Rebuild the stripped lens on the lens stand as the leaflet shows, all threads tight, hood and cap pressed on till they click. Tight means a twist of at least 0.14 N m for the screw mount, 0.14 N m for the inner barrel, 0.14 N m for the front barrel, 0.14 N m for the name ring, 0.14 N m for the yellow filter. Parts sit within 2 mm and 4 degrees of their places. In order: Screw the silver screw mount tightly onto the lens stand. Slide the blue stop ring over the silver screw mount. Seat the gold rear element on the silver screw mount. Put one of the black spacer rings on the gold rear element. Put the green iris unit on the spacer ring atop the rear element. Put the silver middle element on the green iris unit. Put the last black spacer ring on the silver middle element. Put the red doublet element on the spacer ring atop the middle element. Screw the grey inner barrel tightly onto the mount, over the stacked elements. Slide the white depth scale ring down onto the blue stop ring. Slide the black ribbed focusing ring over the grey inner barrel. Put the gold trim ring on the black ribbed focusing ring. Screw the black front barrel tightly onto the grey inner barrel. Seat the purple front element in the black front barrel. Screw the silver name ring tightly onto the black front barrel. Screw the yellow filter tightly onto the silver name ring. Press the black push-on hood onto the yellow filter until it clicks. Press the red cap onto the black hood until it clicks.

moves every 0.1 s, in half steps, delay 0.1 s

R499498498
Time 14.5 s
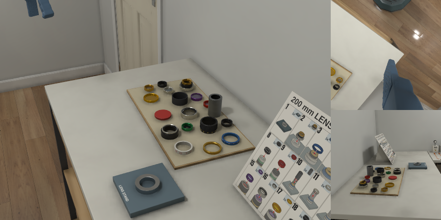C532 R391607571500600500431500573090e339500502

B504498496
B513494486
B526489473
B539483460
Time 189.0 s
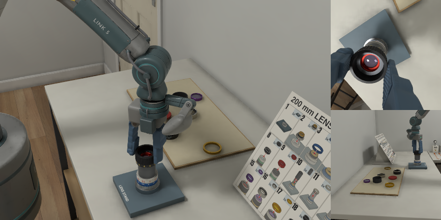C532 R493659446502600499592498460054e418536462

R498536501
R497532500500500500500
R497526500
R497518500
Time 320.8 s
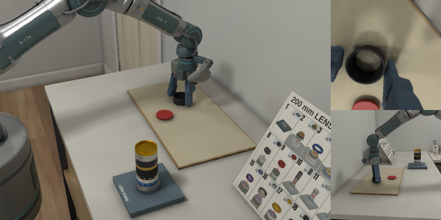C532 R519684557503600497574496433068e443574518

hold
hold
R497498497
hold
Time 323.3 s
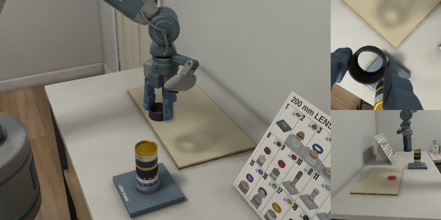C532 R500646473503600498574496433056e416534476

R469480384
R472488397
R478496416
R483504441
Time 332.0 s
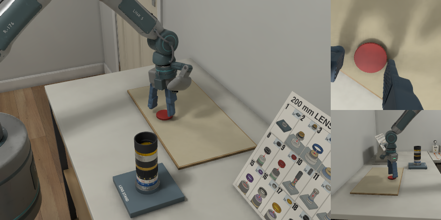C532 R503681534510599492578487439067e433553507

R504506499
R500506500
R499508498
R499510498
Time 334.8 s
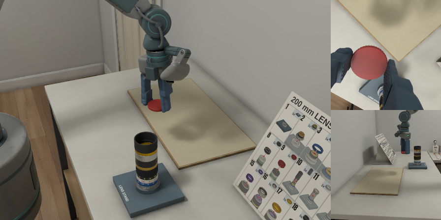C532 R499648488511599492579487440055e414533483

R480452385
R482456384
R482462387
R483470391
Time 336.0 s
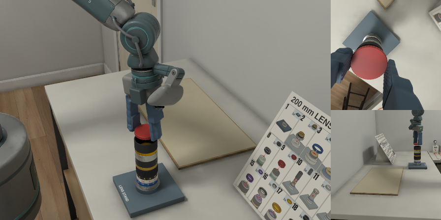C532 R493640444510599492578487439055e405529466

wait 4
R497498503
hold
hold
hold
R496498501
R494502500
R494506500
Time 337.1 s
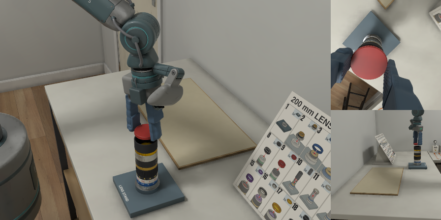C532 R493640444510599492578487439055e405528466

R497506500500498500500
R498506501
R498506501
R496508501
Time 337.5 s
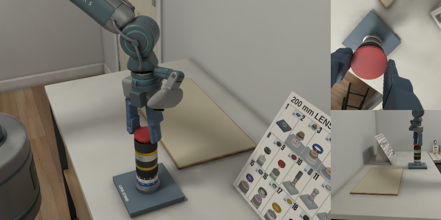C532 R493642444510599492579487440055e406529466

R496506501
R496504501
hold
hold
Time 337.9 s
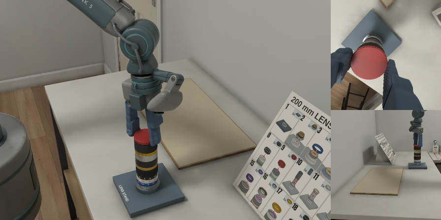C532 R493643444510599492579487440055e407529466

R498502501
R498504501
R500508500
R500512500
R500514500
R500516500
hold
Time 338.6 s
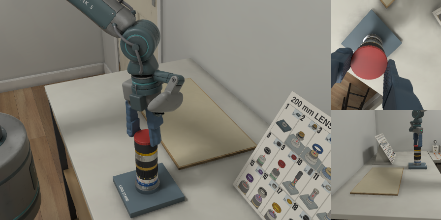C532 R493644444510599492579487440055e408530465

hold
R498510501
R498504501
R497498503
R497494503
R497492503
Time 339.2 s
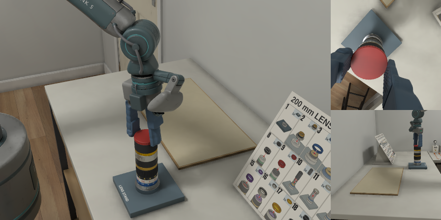C532 R493644444510599492579487440055e407529466

hold
hold
R498494501500502500510
R500496500500502500511
hold
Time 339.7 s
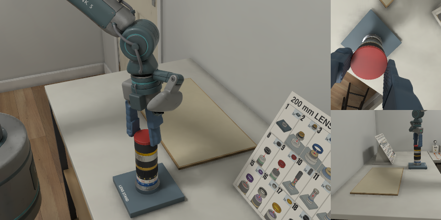C532 R493643444511599491578486439062e407529466

R497498500
R497488500
R497478500
R497464500
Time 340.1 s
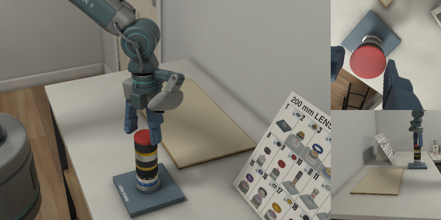C532 R493642444510599492578487439066e407529466

R494456502
R477448507
R455444512
R429452519
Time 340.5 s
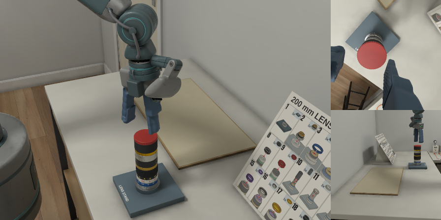C532 R491634445510599492578487439066e402527467

R415464523
R409480523
R415486520
R433494518
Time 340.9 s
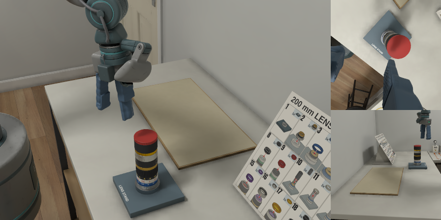C532 R474628449511599491578486439066e386522470

R454496513
R475500508
hold
R497498500
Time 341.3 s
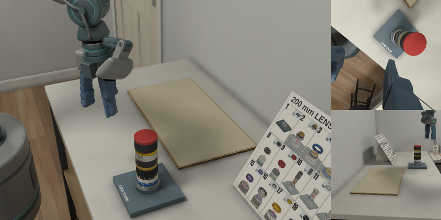C532 R466627451511599491578486439066e377520472

hold
hold
hold
hold
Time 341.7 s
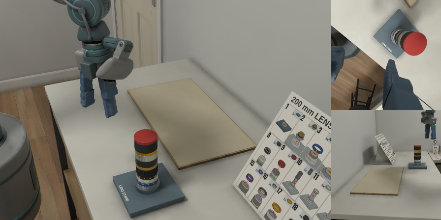C532 R466627450510599492578487439066e377520472

hold
hold
hold
hold
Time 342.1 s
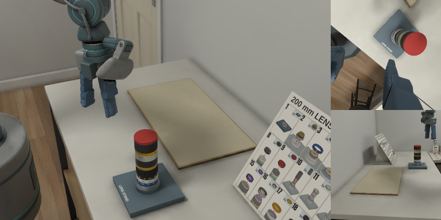C532 R466627450510599492578487439066e377520472

hold
hold
hold
hold
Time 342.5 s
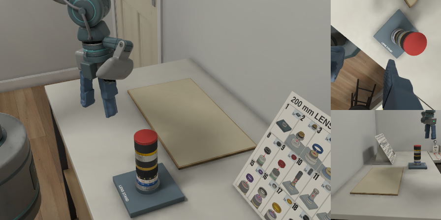C532 R466627450510599492578487439066e377520472

done
